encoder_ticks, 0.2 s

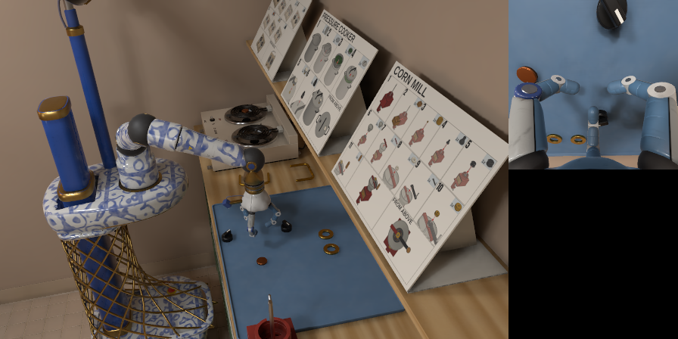R joints 81 58 60 84 -51 68 -74, 432 -381 45, 0 1 -100, 49 87 1, 44, tips 0 -30 133, 26 15 133, -26 15 133. Torso joints 551. Base. Camera 264 -1654 1034, 11 85 -52, 98 -18 -8
2968,2704,2726,3007,1469,2825,1205,44,0,-30,133,26,15,133,-26,15,133,551,0,0,2048

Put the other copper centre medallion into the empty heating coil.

2957,2753,2702,2885,1462,2858,1118,44,0,-30,133,26,16,133,-26,15,133,551,0,0,2048
